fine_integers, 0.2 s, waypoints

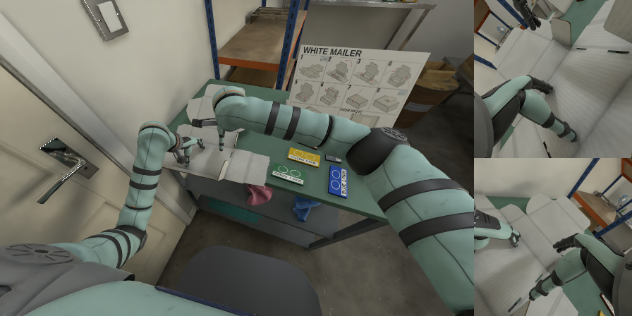R 487 156 113, -10 16 -98, 98 19 -6, 81, tips 13 -11 103, 18 89 104, 3 89 105. L 462 271 15, -2 1 -100, -96 28 2, 81, tips 13 10 103, 18 -89 104, 4 -90 105. Base. Camera 134 18 502, 57 15 -81, 21 -98 -3
48659,15579,11257,-18853,-22836,-968,8060,1268,-1069,10319,1751,8886,10430,307,8909,10534,46157,27053,1538,18787,-25008,-277,8060,1286,1041,10329,1778,-8930,10416,351,-8998,10493,0,0,0

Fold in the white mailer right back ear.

49581,15078,10991,-16993,-24998,-924,7409,1268,-269,10419,1751,8086,10530,307,8109,10534,46259,27047,362,18499,-24848,-624,8017,1323,960,10361,1784,-8897,10428,575,-9579,10581,-47,-59,3
